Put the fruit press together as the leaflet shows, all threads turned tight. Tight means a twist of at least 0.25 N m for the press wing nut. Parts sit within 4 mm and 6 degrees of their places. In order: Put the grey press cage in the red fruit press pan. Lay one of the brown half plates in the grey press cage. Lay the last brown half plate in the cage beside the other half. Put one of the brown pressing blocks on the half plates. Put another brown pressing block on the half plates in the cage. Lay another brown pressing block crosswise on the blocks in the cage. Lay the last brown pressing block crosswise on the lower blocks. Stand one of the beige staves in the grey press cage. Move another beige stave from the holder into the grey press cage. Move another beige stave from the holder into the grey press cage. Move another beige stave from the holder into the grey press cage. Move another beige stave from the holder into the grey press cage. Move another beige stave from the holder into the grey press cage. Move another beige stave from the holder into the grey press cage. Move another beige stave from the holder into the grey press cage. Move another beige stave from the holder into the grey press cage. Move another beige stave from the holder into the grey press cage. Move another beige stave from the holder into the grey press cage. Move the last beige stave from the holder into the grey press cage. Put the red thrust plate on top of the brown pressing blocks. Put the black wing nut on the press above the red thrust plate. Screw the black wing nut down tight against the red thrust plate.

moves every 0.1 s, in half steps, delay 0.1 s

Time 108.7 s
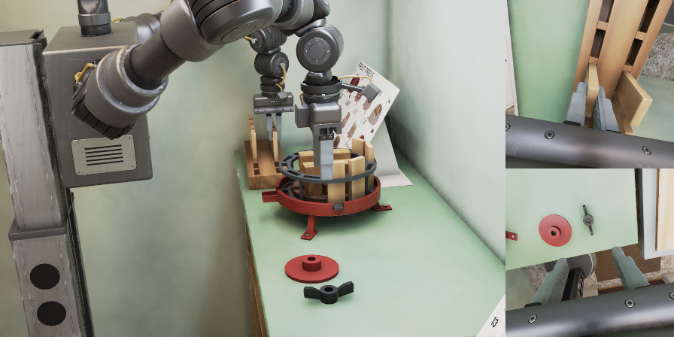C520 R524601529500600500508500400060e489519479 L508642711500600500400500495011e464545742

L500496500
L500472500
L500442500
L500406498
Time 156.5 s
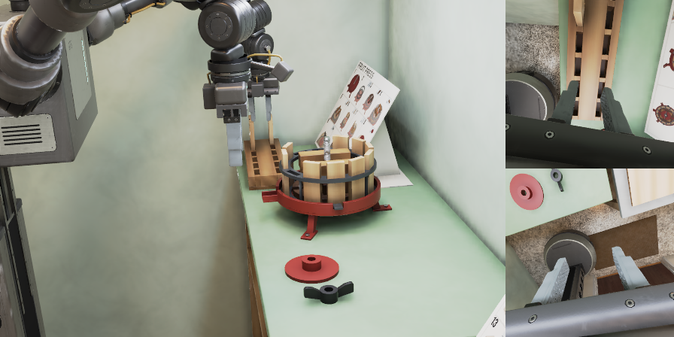C520 R487586511500600500500500400060e448504465 L497626714501598519600500494032e449529724

L470516618508482500500e456530548
L474516605508488500500
L480512582506492500500
L489506549
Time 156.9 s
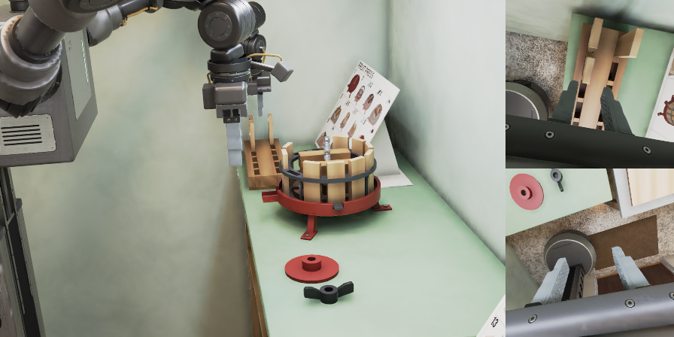C520 R487586512500600500500500400060e448505465 L492629735499597524600500503032e441533732

L494502521502498501500
hold
hold
hold
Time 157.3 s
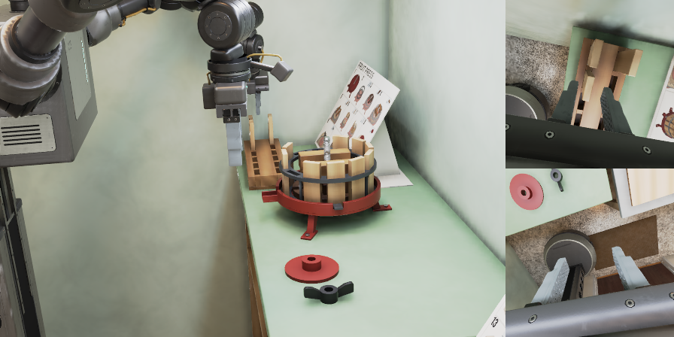C520 R487586511500600500500500400060e448504465 L491629738499597524600500504032e440534733

L500528500
L500554500e507544504
L500564500
L502554501500500500468
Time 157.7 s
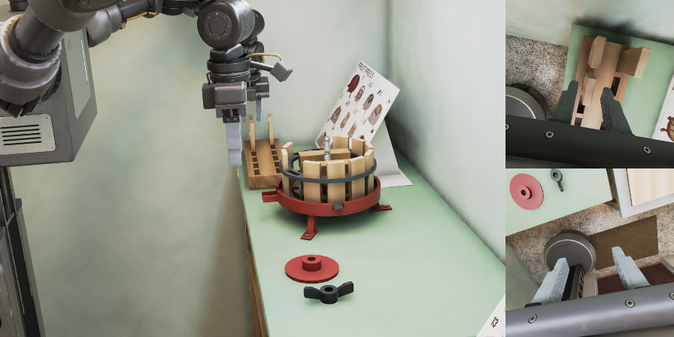C520 R487586511500600500500500400060e448504465 L491637738499597524600500504032e441540733

L502532501
L498512499
L498502499
hold
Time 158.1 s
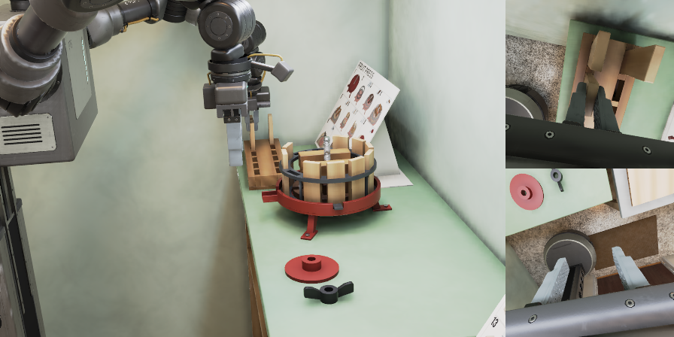C520 R487586511500600500500500400060e448504465 L492641738499597525600500504011e442543733

hold
L500498500
L501474498
L501446498
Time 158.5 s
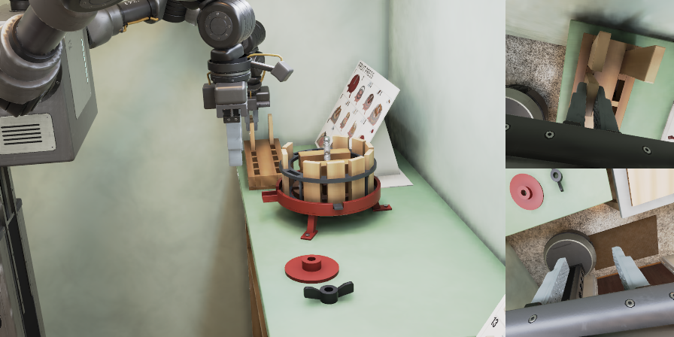C520 R487586511500600500500500400060e448504465 L492639738499597525600500504011e442542733

L500410500
L500388500
L501384496500500500500e482436497
L503398490500502500500e491434487
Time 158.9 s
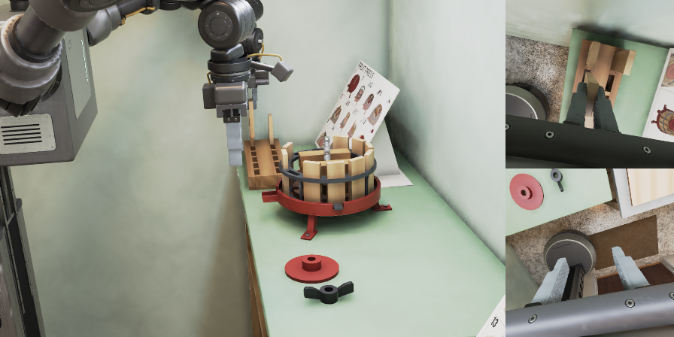C520 R487586511500600500500500400060e448504465 L492619738500597524600499504011e438531734

L517426469499510502500e506448479
L532452442499522502500e526472472
L548474414502536501500e541482461
L559484396500550500500e548482453
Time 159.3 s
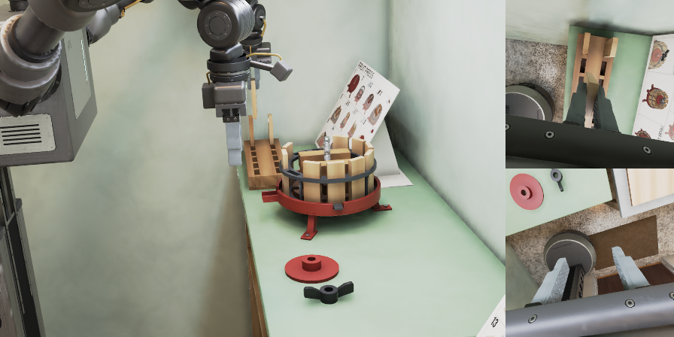C520 R487586511500600500500500400060e448504465 L497607727503597524599500490011e441523729

L564486387500562500500e549482449
L565486383500568500500e548482446
L563486382500574500500e544482445
L562488384498576499500e540482444
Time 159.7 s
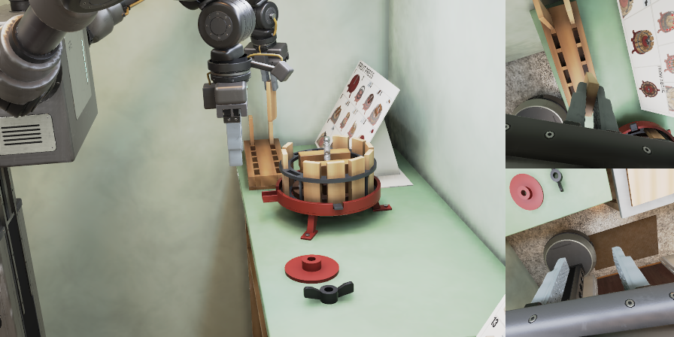C520 R487586511500600500500500400060e448504465 L510604704513597521584501446011e451520718

L565486381498578499500
L563486382498574499500
L561486382500572500500
L561488382500568500500
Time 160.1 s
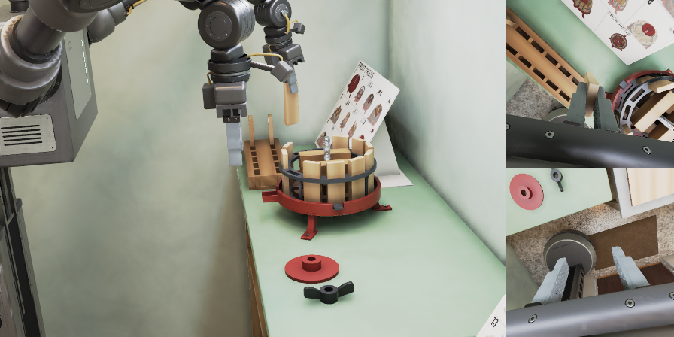C520 R487586511500600500500500400060e448504465 L523601680521597511545501411011e460517704

L560486386498558499500
L553492394498548499500
L540510420499534498500e529504437
L527532445501522498500
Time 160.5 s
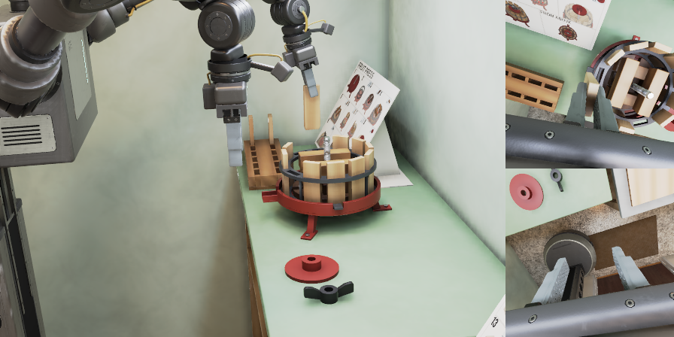C520 R487586511500600500500500400060e448504465 L535600657524597503509500400011e467517689

L513548475
L504552493
L499536502
L499516502
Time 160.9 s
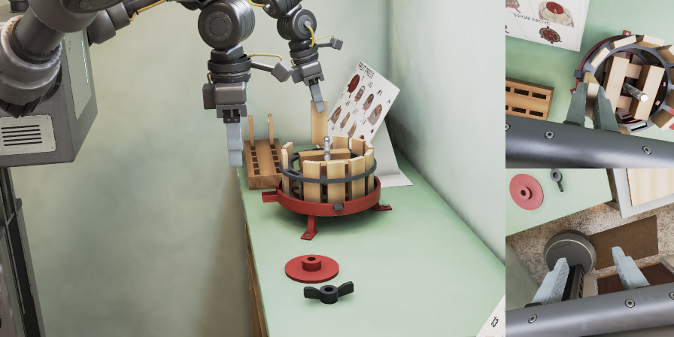C520 R487586511500600500500500400060e448504465 L536608655524597502507500400011e470522687

hold
L498500499
hold
hold
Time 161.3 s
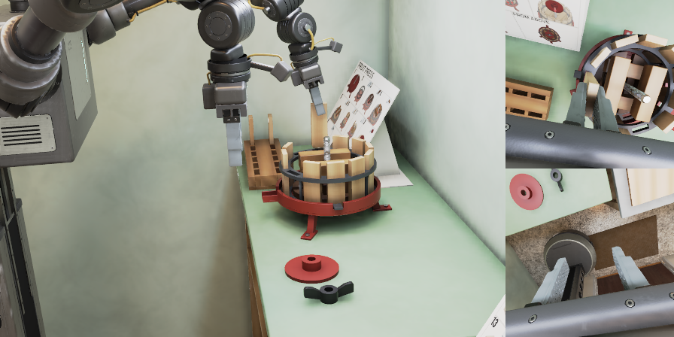C520 R487586511500600500500500400060e448504465 L536609655524597502507500400011e470522687

L499506502
L499512502
L498520499499500498500
L498528499
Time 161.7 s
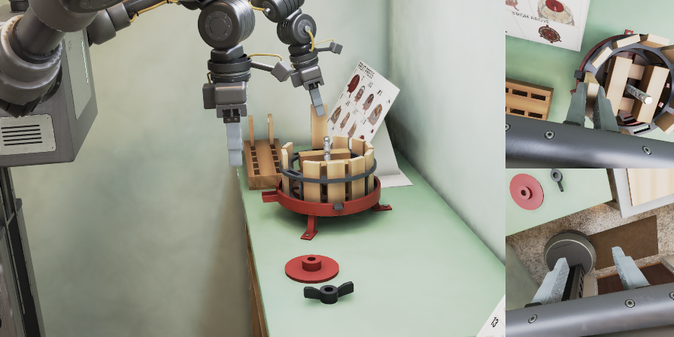C520 R487586511500600500500500400060e448505465 L536611655525597502507500400011e471523687

L500542500
L500556500
L500566500
L500568500
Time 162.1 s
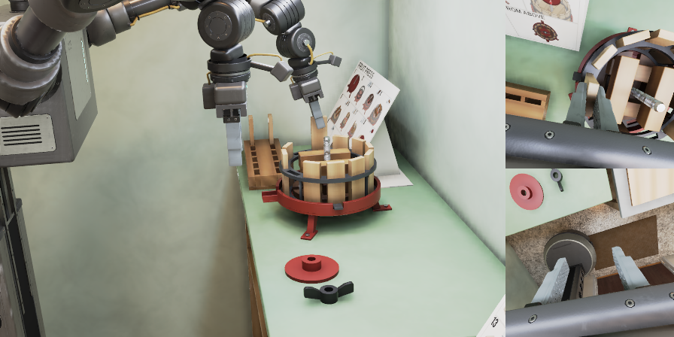C520 R487586511500600500500500400060e448504465 L536621655525597501507500400011e472530688

L500560500
L500546500
L498526499
L498512499
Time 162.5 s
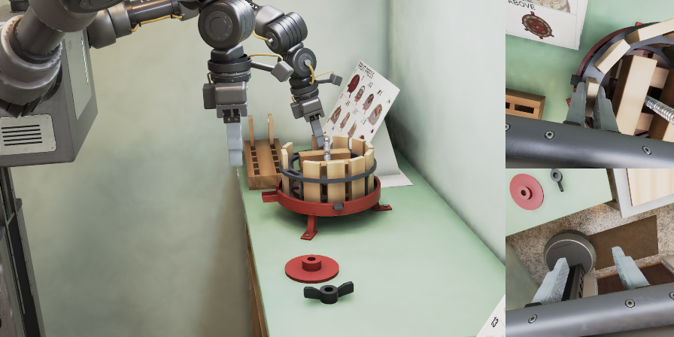C520 R487586511500600500500500400060e448504465 L536630655525597502507500400011e474536688

hold
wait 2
L502502501500500500500
hold
hold
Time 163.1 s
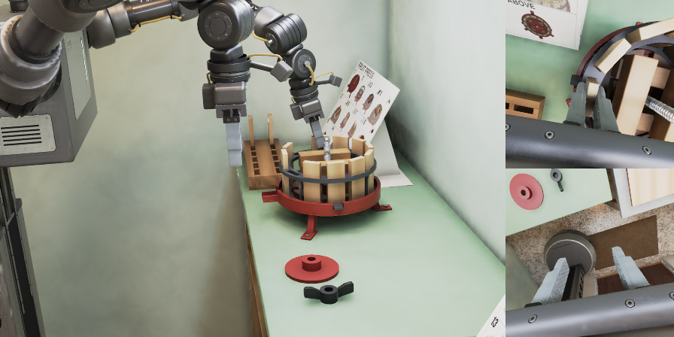C520 R487586511500600500500500400060e448505465 L536630655526597502507500400011e474536687

hold
L500502500
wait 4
L500502500500500500510
L500502500500500500508
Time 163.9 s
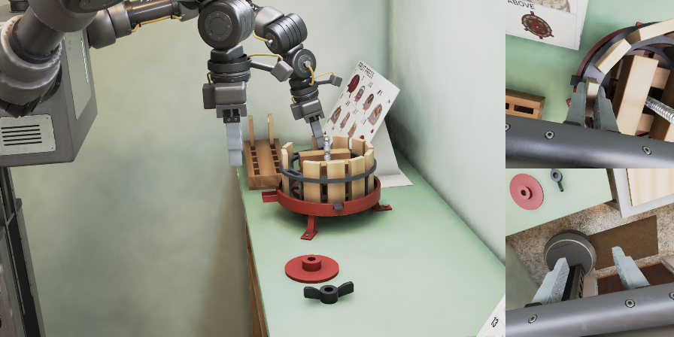C520 R487586511500600500500500400060e448504465 L536630655526597502507500400014e474536688

hold
hold
L500488500
L498466499
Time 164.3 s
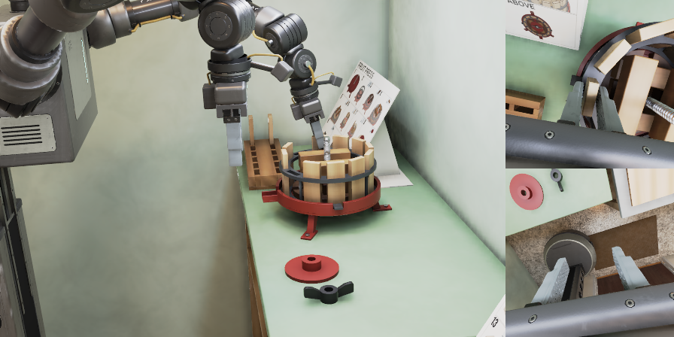C520 R487586511500600500500500400060e448505465 L536630655526597502507500400019e474536688

L496450507500498500500
L490448522500494500500
L484462552501486498500
L477482585501472496500
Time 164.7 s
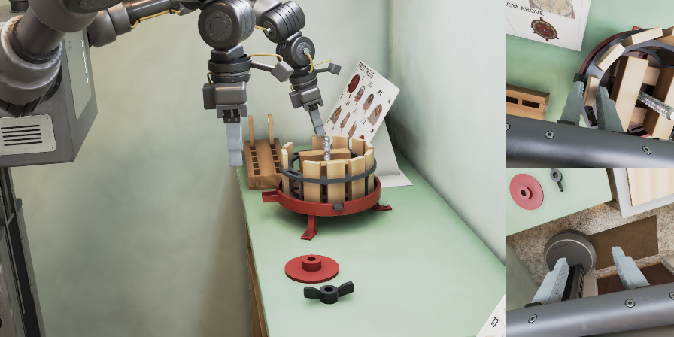C520 R487586511500600500500500400060e448504465 L535620658526597502510500401019e470529692

L470502610501460496513
L467512622502450494500
L464516625504442493500e467506562
L462518625504436493500e467506555
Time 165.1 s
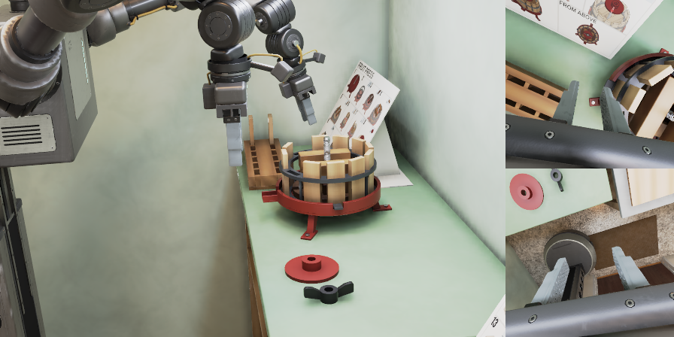C520 R487586512500600500500500400060e448505465 L528620684527595513544500410032e463530707

L462516625506432493500
L462516626508430494500
L461516628508430494500
L459518628510430494500
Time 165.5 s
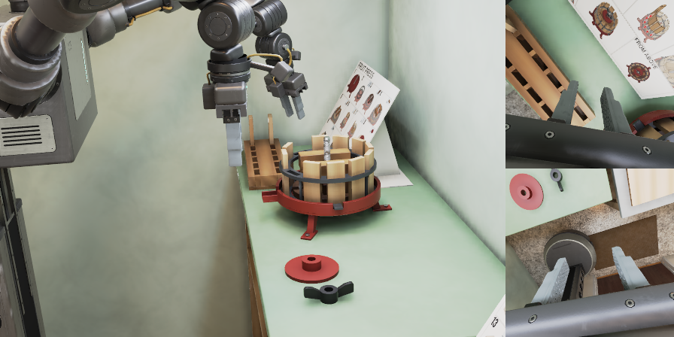C520 R487586511500600500500500400060e448505465 L521623706523593528577500437032e458533716

L458518625509432496500
L459516623509436496500e489516518
L460514620509444498500
L461514616508452500500
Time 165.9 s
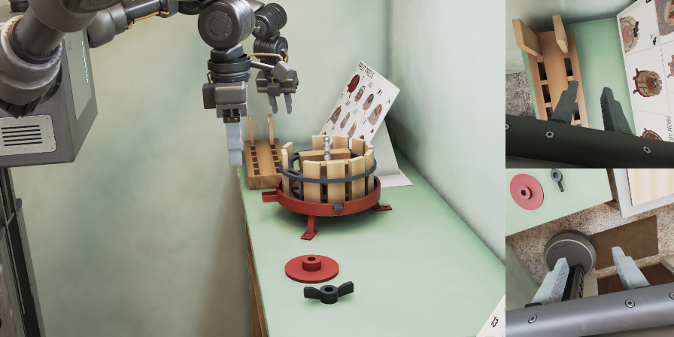C520 R487586511500600500500500400060e448504465 L513626732509591540598500479032e455537721

L464516602508462500500
L475512578506474500500
L485508550502484501500
hold
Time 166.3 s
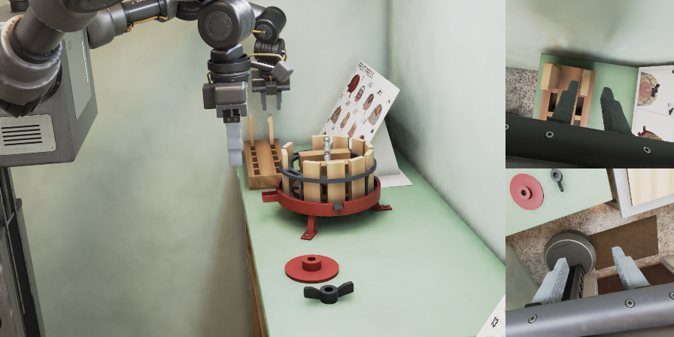C520 R487586512500600500500500400060e448505465 L506629752498589545600500504032e453541723

L499500504
hold
hold
L500528500
